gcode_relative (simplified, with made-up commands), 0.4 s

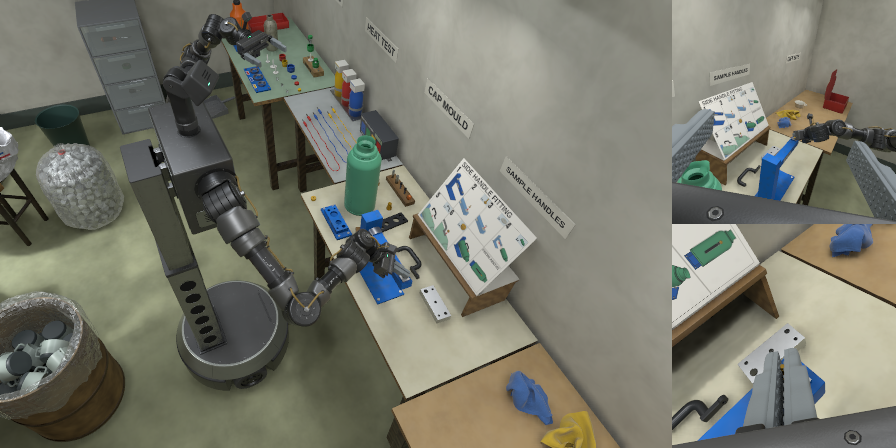R 578 -522 245, 64 -51 -58, -63 -78 0, 3. L 407 224 710, 37 -92 -7, -93 -37 -9, 110. Base. Camera -52 -1175 1505, 31 58 -76, 90 -44 3

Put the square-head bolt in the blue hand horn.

T1 G91 G1 X0.4 Y1.7 Z-2.2 A-0.4 B0.2 C0.0 S0.0
